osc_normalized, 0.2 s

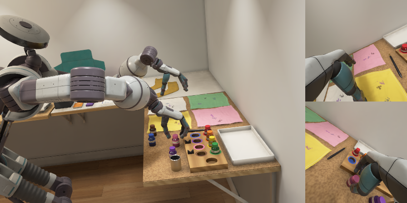R 755 -253 65, 0 1 -100, 98 -21 0, 43, tips 21 26 154, 30 89 155, 5 90 154. L 854 47 187, 0 0 -100, -100 0 0, 119, tips 22 14 152, 30 -130 154, 6 -130 154. Base. Camera 414 -1594 759, 17 92 -34, 97 -23 -13

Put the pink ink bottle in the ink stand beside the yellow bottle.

[-0.001, 0.002, -0.021, 0.000, 0.000, 0.000, 0.27, 0.000, 0.000, 0.000, 0.000, 0.000, 0.000, 0.000, 0.000, 0.000, 0.000, 0.000, 0.000, 0.000, 0.000, 0.000, -1.00, 0.000, 0.000, 0.000, 0.000, 0.000, 0.000, 0.000, 0.000, 0.000, 0.000, 0.000, 0.000]
